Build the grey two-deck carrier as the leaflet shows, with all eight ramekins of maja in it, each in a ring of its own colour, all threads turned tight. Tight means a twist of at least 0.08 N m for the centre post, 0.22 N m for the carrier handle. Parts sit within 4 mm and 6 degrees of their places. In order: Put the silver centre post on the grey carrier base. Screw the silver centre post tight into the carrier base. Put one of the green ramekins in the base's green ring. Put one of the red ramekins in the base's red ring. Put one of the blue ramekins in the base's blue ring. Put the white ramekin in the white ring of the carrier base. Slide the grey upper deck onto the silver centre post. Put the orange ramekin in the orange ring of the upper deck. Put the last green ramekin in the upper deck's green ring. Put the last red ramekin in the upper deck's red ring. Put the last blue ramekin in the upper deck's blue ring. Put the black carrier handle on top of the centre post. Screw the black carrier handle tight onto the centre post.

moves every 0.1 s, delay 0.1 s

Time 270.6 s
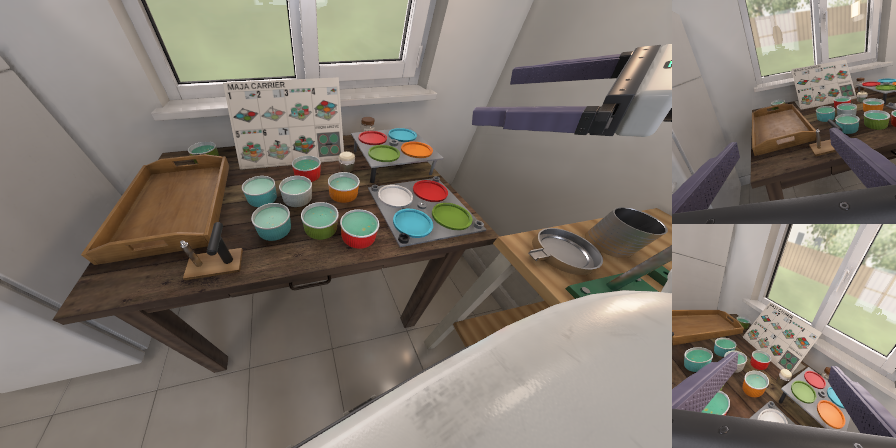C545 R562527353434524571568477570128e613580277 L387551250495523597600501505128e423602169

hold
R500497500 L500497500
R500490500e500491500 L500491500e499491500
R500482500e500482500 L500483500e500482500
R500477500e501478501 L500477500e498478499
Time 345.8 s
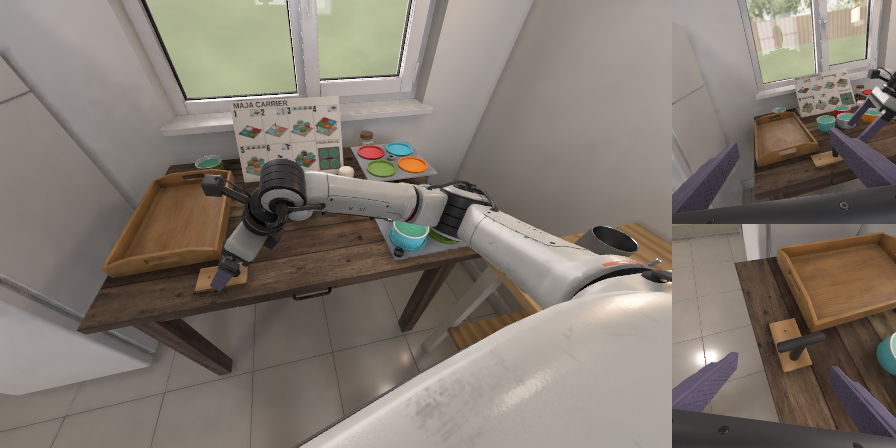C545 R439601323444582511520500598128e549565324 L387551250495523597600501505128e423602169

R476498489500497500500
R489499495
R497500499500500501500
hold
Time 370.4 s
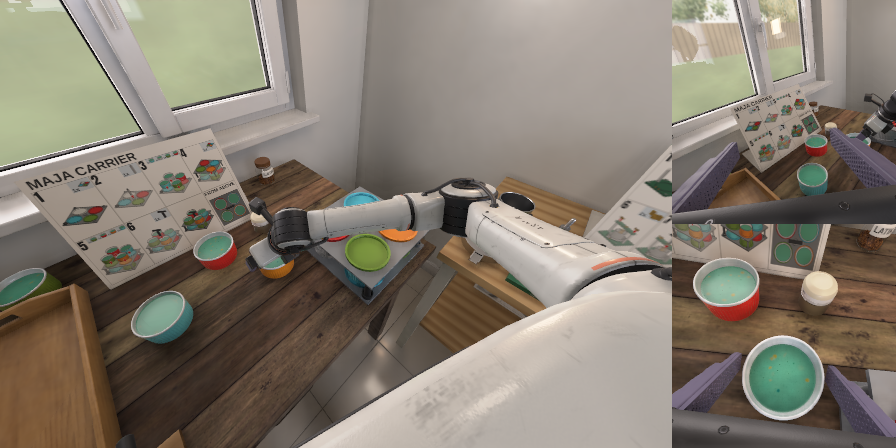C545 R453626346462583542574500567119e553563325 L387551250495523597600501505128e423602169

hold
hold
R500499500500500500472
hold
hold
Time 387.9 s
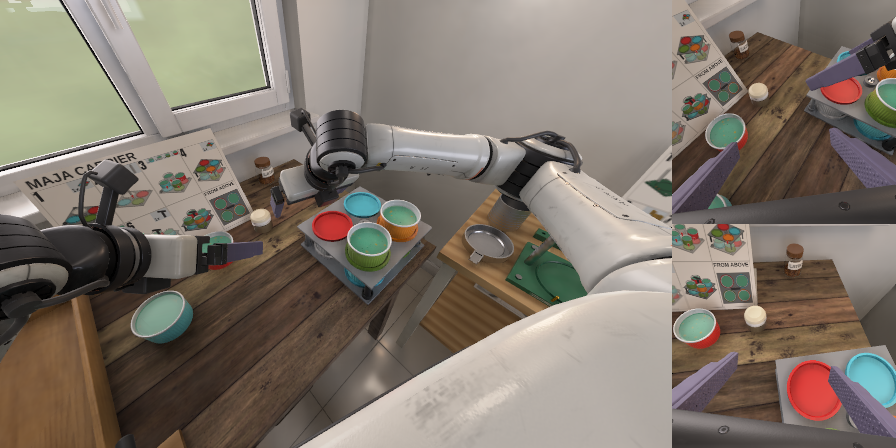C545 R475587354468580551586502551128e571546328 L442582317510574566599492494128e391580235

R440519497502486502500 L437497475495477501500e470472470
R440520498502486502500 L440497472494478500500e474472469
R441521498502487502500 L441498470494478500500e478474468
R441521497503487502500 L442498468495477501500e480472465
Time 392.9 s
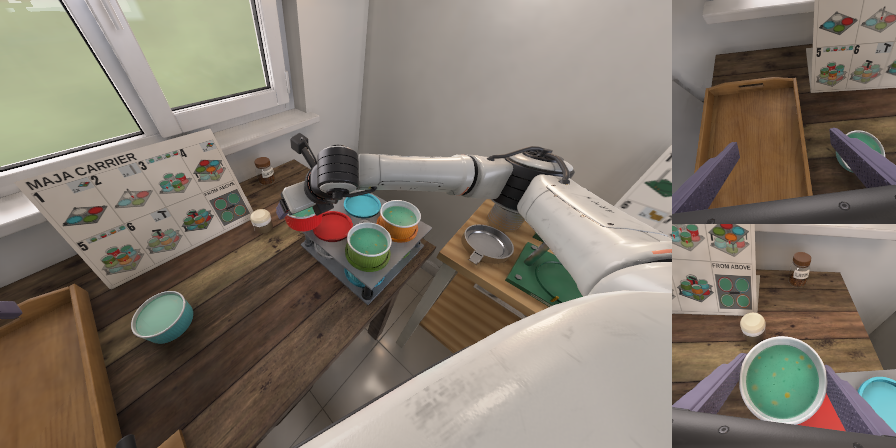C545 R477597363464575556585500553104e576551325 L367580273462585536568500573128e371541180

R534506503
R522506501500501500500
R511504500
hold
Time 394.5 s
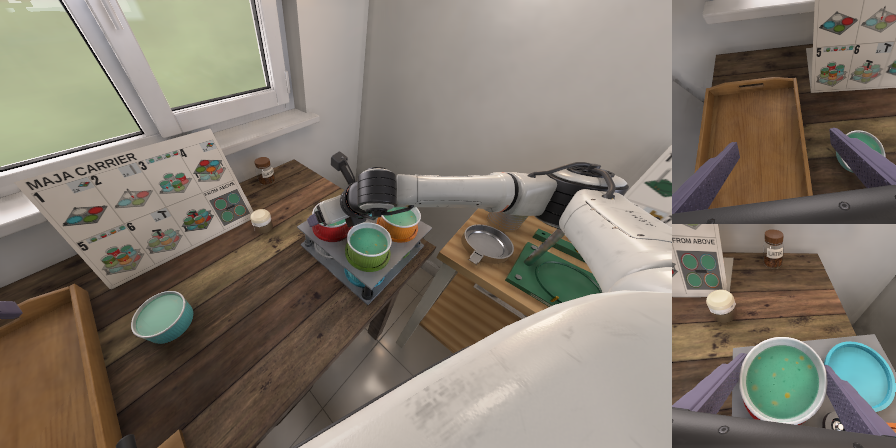C545 R493606365468575557587500549104e589554319 L367580273461585536568500574128e371541180

hold
R501501500
R501501500
hold
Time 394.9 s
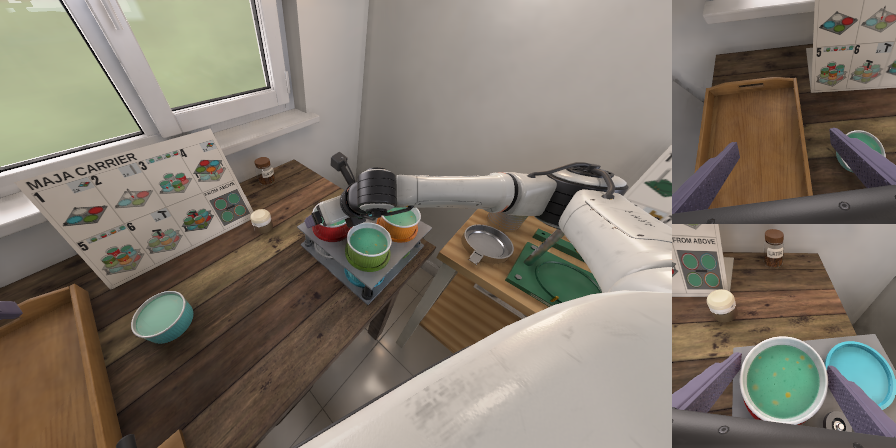C545 R493606365468575557587500549119e589554319 L367580273461585536568500574128e371541180

hold
hold
R500490500
R500479500e500488503
R500473500
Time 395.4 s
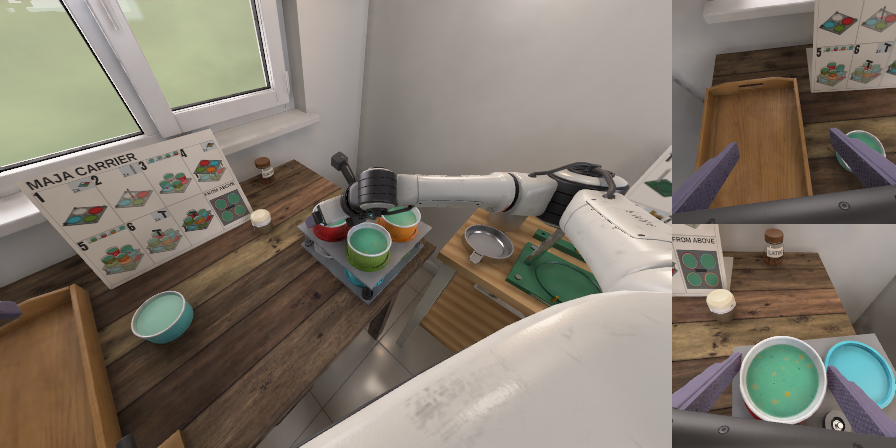C545 R493605365468575557587500549119e589553319 L367580273461585536568500574128e371541180

R499473499
R495477496499499499500
R489483491499497499509
R478489482497494498500
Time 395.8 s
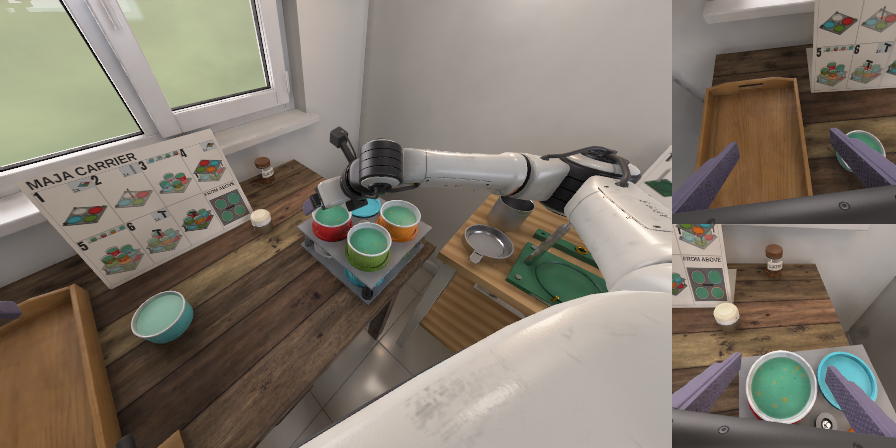C545 R492593364468576557587500549119e588548321 L367580273461585536568500574128e371541180

R468493474495490497500
R465497471495488496500
R466499471495489496500e470496510
R473500477496492498500e475496507
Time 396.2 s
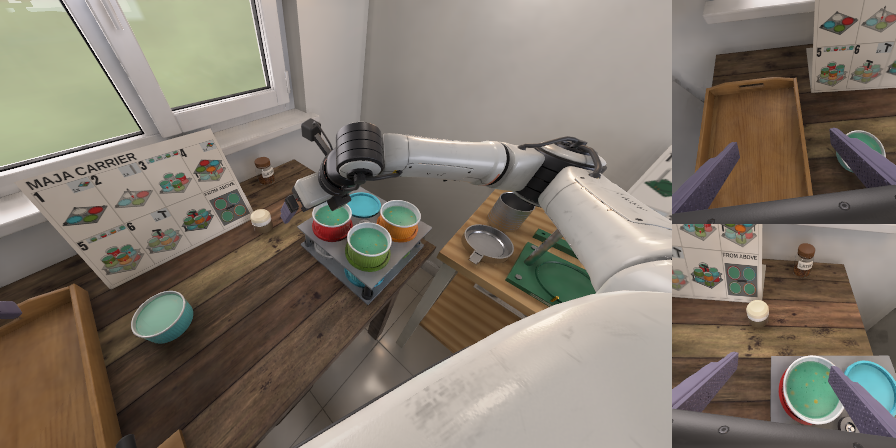C545 R480590353464580548579499561128e578547325 L367580273461585536568500574128e371541180

R482500485498496499500e484497505
R491500492e491499502 Le499502500
hold
hold
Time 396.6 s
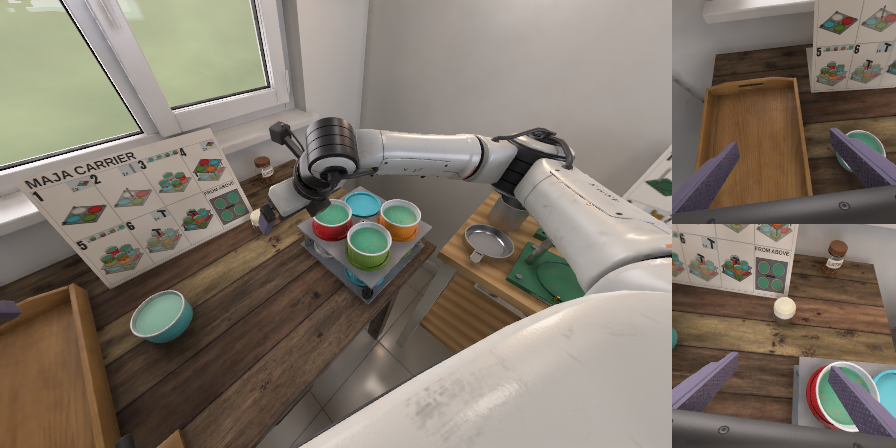C545 R471589346463583542575500567128e570545328 L367580273461585536568500573128e371541180

hold
B500500501
B500500507
B500500518
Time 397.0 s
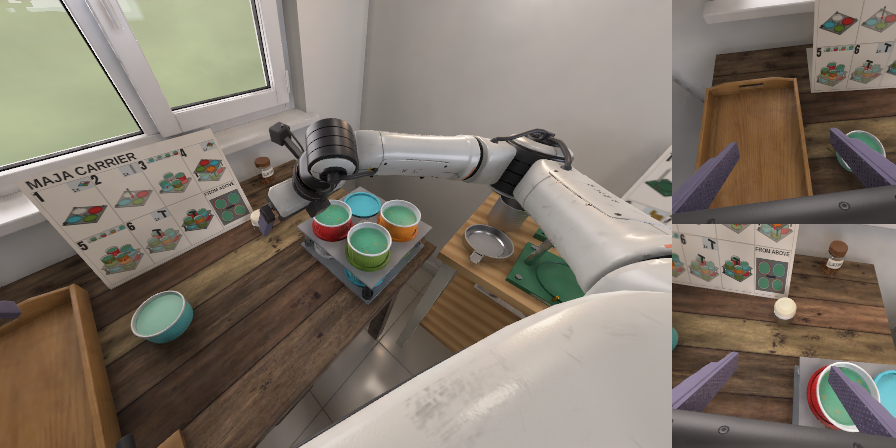C545 R471589346463583542575500567128e570545328 L367580273461585536568500574128e371541180

B500500531
R499500499 L499500499500499500500 B500500543
R498500499 B500500553
R499500500500499500500 B500500562
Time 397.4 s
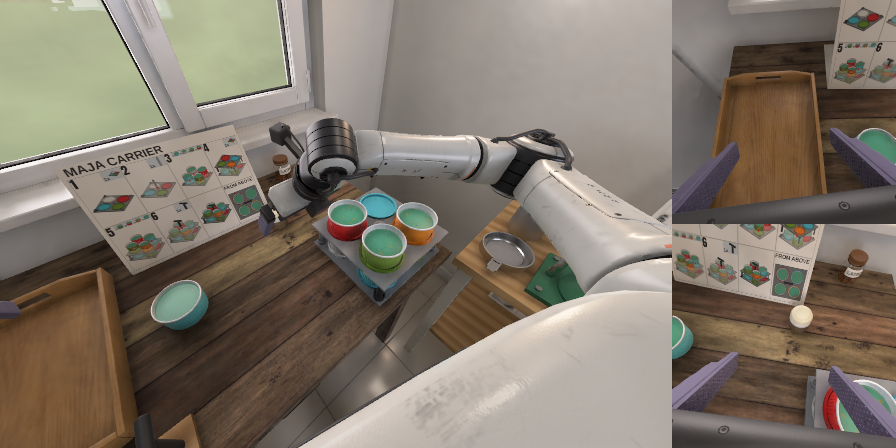C545 R471589346463583542575500567128e570545328 L367580273461585535567500574128e371541180

L500500499 B500500568
R500500500 B500500571
B500500573
B500500572
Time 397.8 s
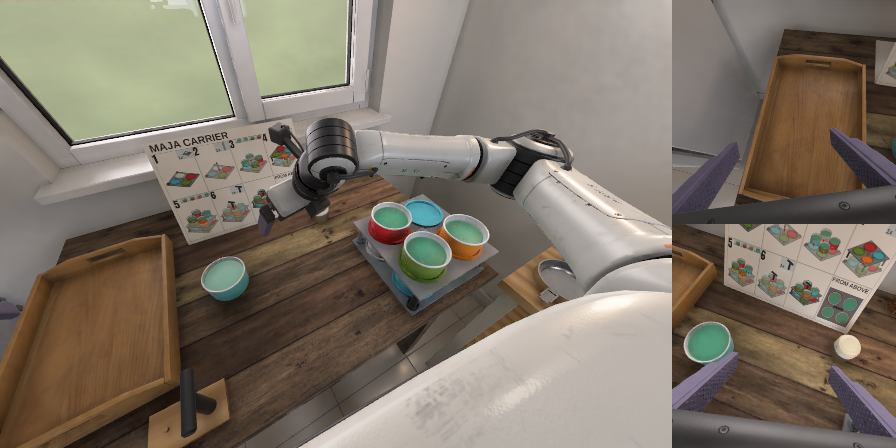C545 R471589346462583541574500567128e570545328 L367580273461585535567500574128e371541180

B500500569
B500500563
B500500556
B500500546
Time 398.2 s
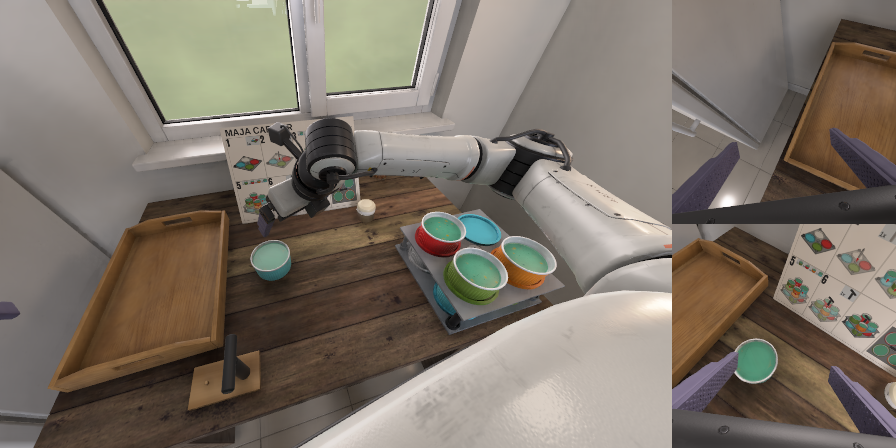C545 R471590346462583541574500567128e570545328 L367580273461585536567500574128e371541180

B500500535
L500500501 B500500523
R501500500 B500500510
R502500501 L501500501
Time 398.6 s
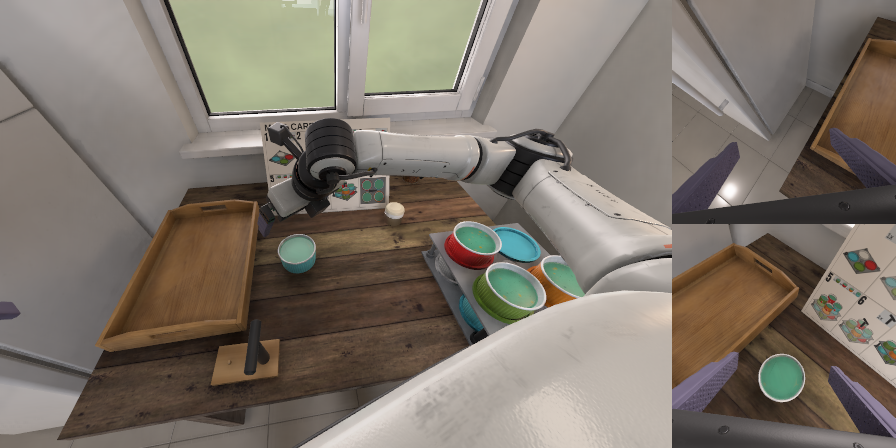C545 R471589346462583541574500567128e570545328 L367580273461585536567500574128e371541180

L501500501
R500500500
hold
hold
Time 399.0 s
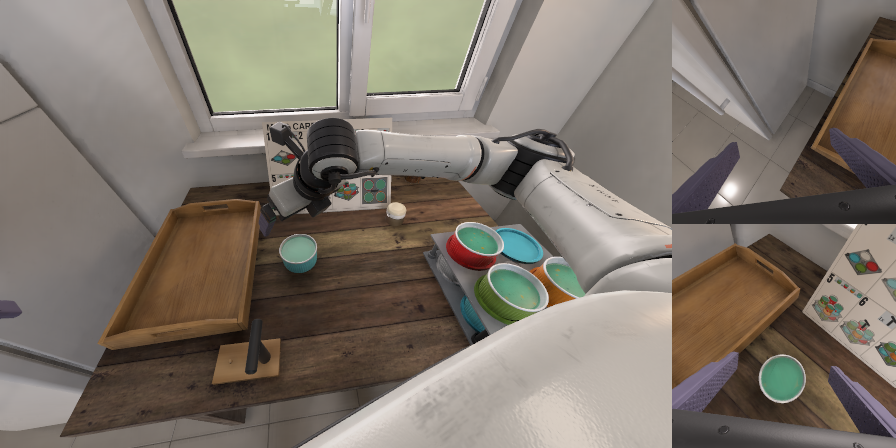C545 R471589346462583541574500567128e570545328 L367580273461585535567500574128e371542180

hold
R497503508500501500500
R493507516
R494517513500501500500
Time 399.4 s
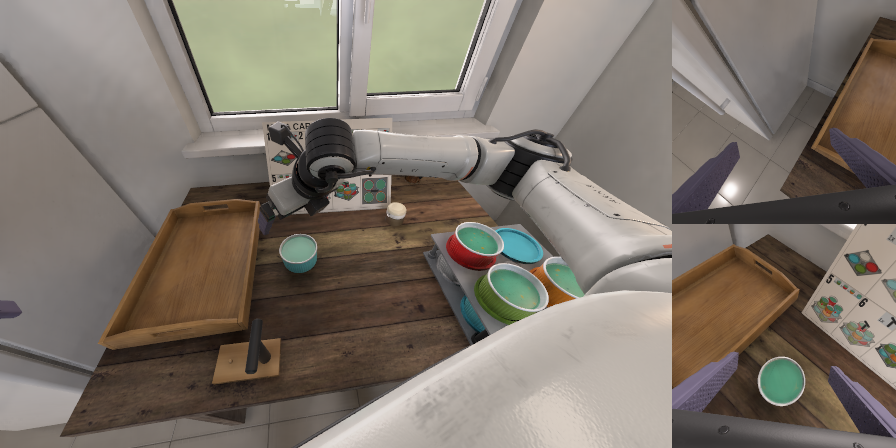C545 R470590349463583542575500567128e570545328 L367580273461585535567500574128e371542181

R498526506
R500529502
R500529501
R500530500
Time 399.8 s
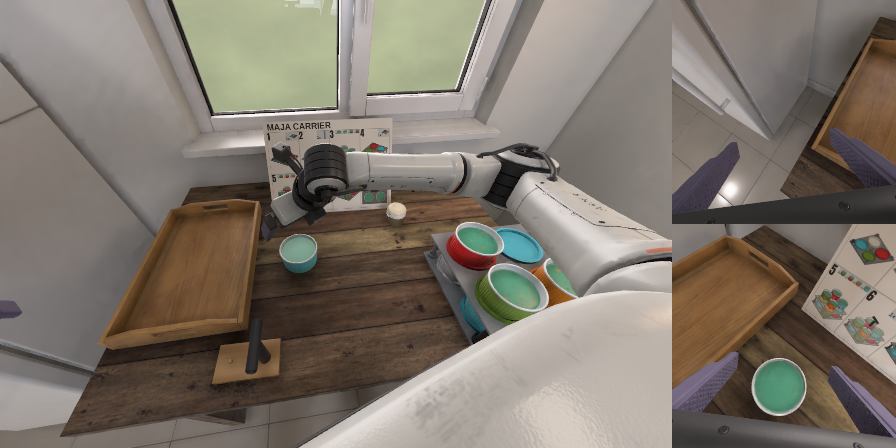C545 R469601351463583542575500566128e569550327 L367580273461585535567500574128e371542181

R500529500
R500529499
R500529499
R500529500e499510497
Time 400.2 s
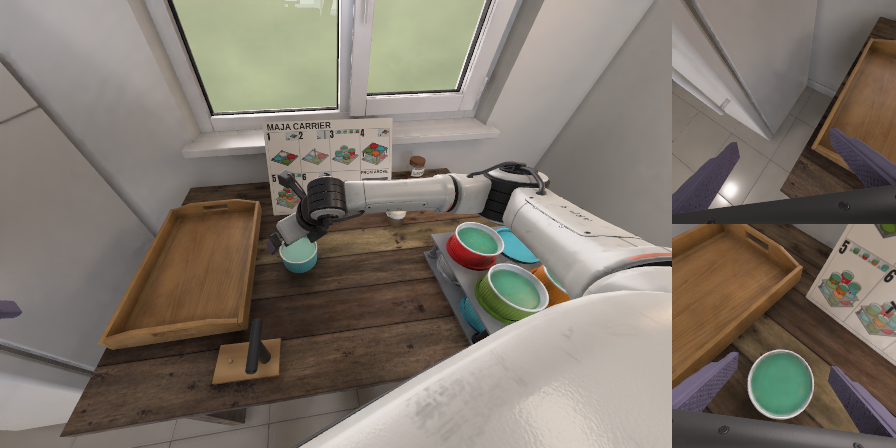C545 R469615351463583542575500566128e569557325 L367580273461585535567500574128e371542181

R500528500
R500524500
R500519500
R500511500
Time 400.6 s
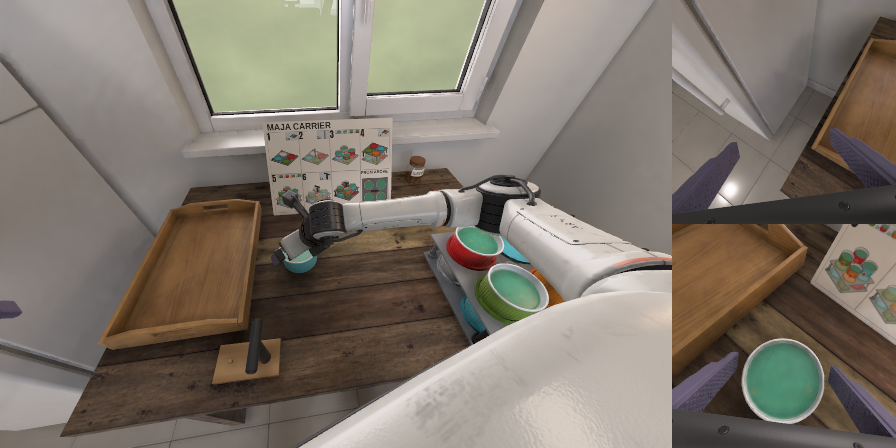C545 R469627351463583542575500566128e569562324 L367580273461585535567500574128e371542181

hold
hold
R500500499500500500463
hold
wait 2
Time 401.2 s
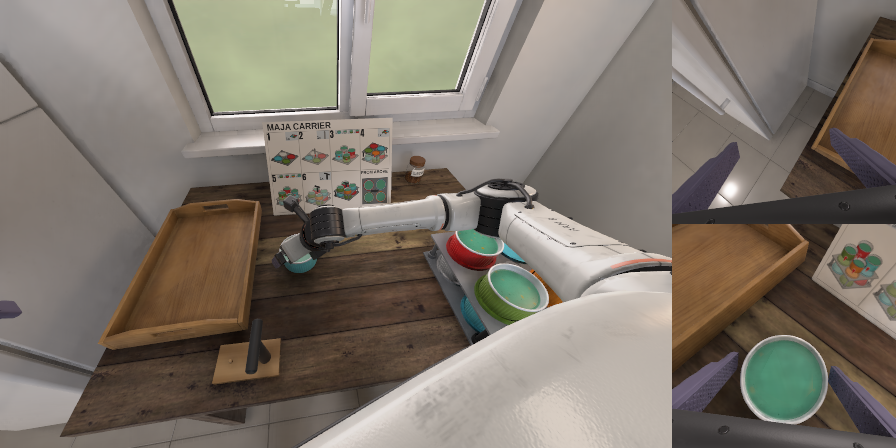C545 R469628351463583542575500566128e569563323 L367580273461585535567500574128e371542180

hold
R500500500
hold
hold
R500491500
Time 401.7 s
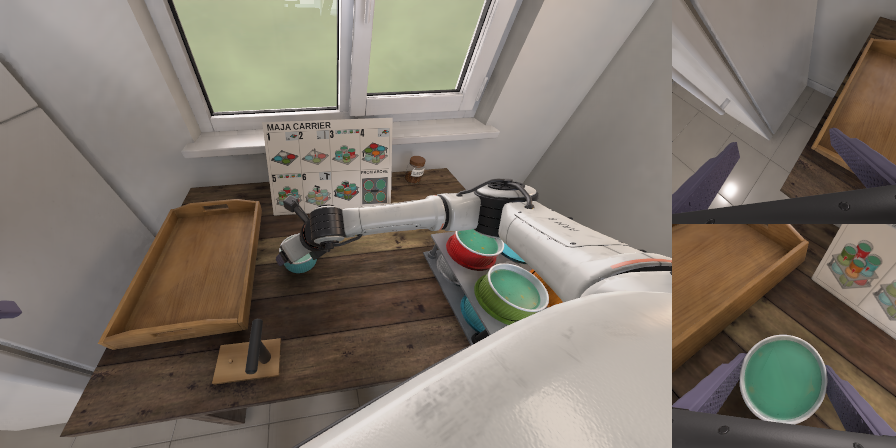C545 R469628351463583542575500566104e569563323 L367580273461585535567500574128e371542180

R500483500
R501477502
R506477501
R513478501500501500500
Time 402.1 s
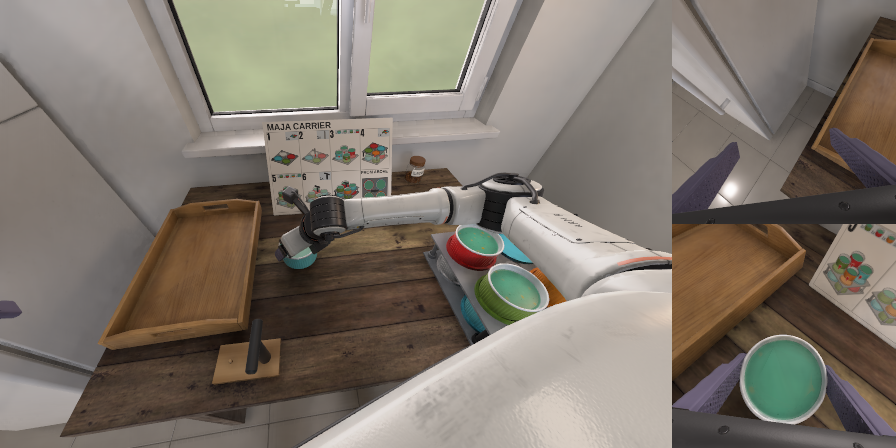C545 R470622351463583542575500566104e569561324 L367580273461585535567500574128e371542180

R520480501500503500500
R528479503501504500500
R535480503500506500500e528485495
R539481504500509500500e529486493
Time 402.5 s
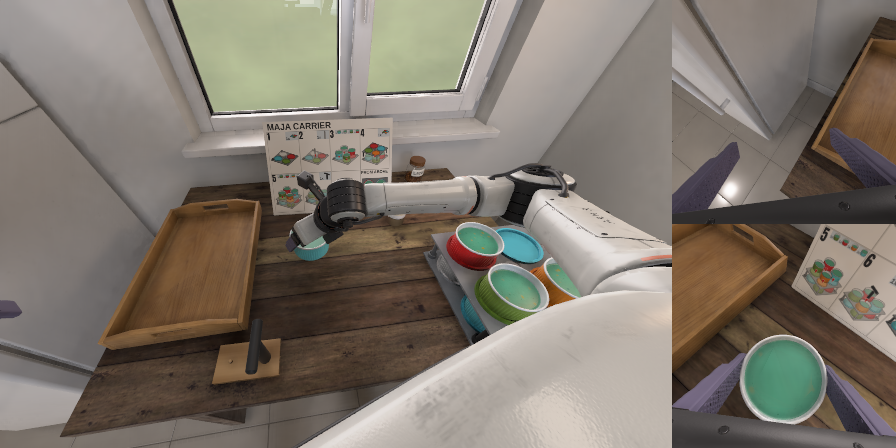C545 R480613352465583544578500562104e577556323 L367580273461585535567500574128e371542180

R541482504500510500500e529489490
R541483504500511500500e529488489
R542484504500512500500e528487488
R543484505500512500500
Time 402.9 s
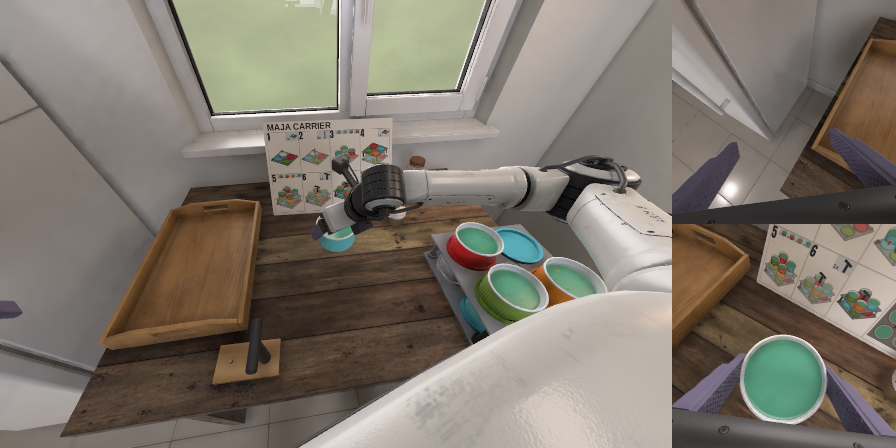C545 R498606354472583548587501549104e591551319 L367580273461585535567500574128e371542180

R543483505500512500500
R543484504500512499500
R543485503500512499500
R543486503500512500500
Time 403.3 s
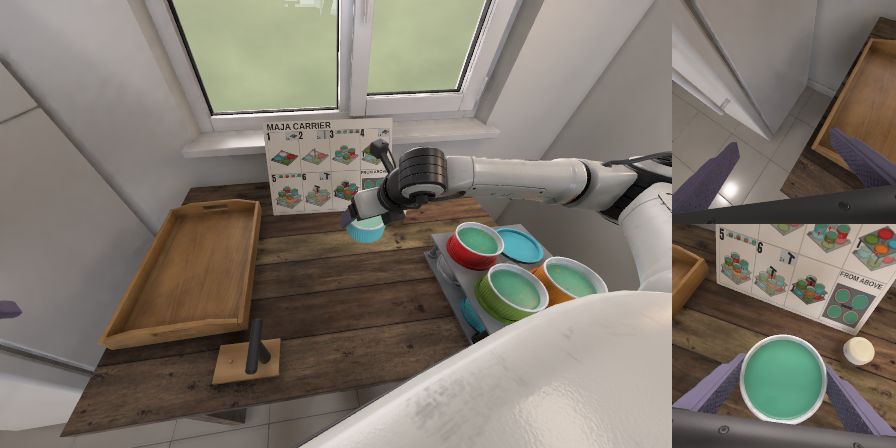C545 R518599356482583552595500533104e603546312 L367580273461585535567500574128e371542180

R543485503501512500500
R544485501500512500500
R544485501500512499500
R543486500500512499500
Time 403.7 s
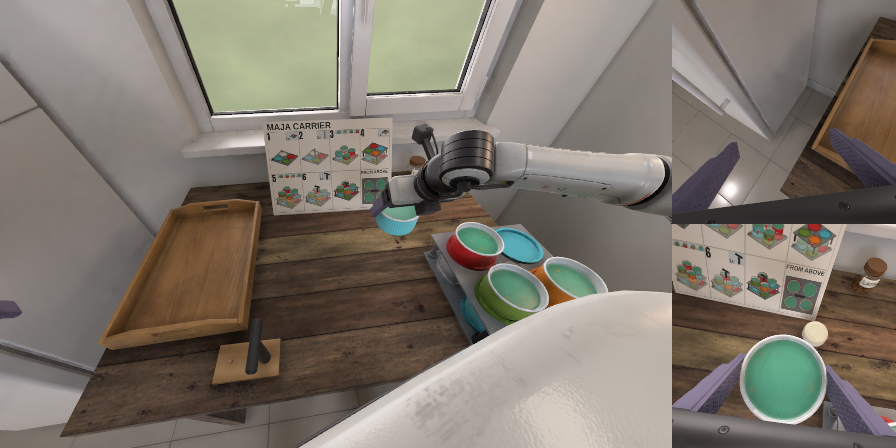C545 R537593357491583555599501515104e614540302 L367580273461585535567500574128e371542180

R543487499500512500500
R544486499500512500500
R544486498500512500500
R543487497501512499500
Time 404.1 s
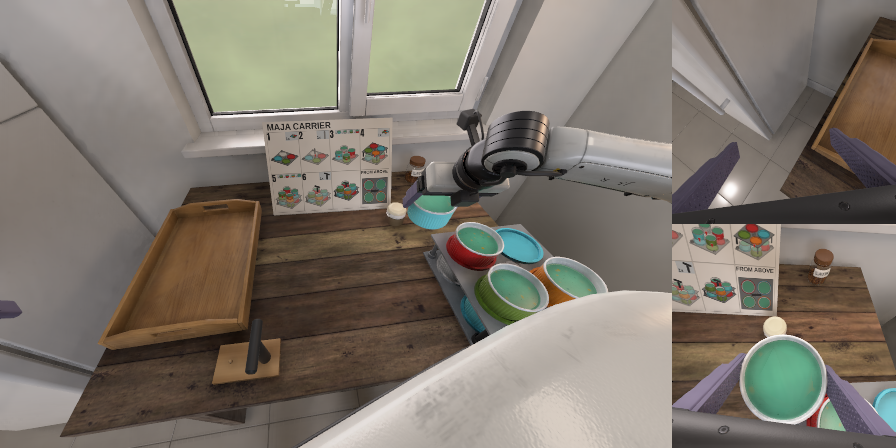C545 R557587357502583555600501496104e623535290 L367580273461585535567500574128e371542180

R543488496501511499500
R544490495500511500500e511495470
R544491495500512500500
R544493494500512500500
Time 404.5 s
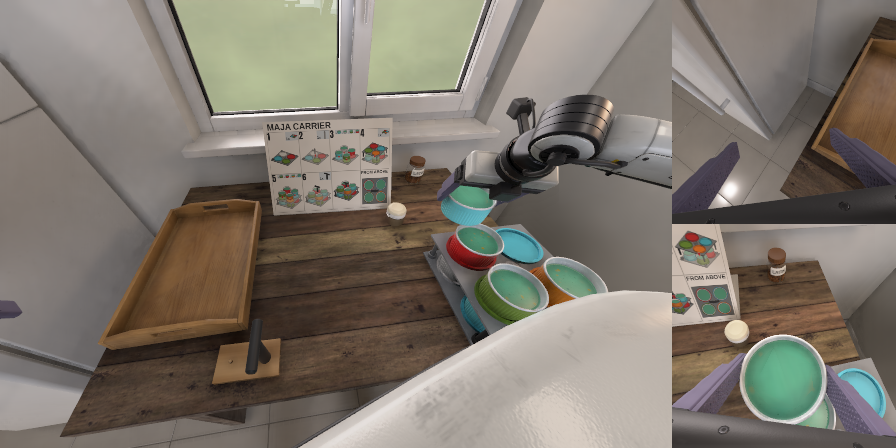C545 R576583355511583554598501479104e629532276 L367580273461585535567500574128e371542180

R545495492500512499500
R545498492500512499500
R544502491500512500500
R540508491500511500500
